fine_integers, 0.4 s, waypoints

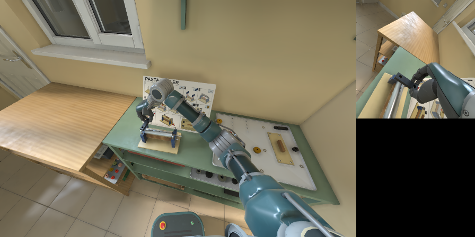R 543 127 157, 0 -3 -100, 41 91 -3, 13, tips 15 32 124, 24 60 125, 6 60 125, -10 42 56, -22 42 51. Base. Head -3 48. Camera 133 -6 620, 66 -4 -75, -6 -100 0
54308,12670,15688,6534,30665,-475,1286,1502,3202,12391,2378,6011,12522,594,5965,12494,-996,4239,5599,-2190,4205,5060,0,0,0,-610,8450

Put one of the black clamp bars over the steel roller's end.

55686,17355,14185,3851,31136,-311,62,1672,4931,11788,2252,5226,12224,550,5045,12103,-952,4119,5733,-2153,4208,5046,2,3,-6,-610,8450
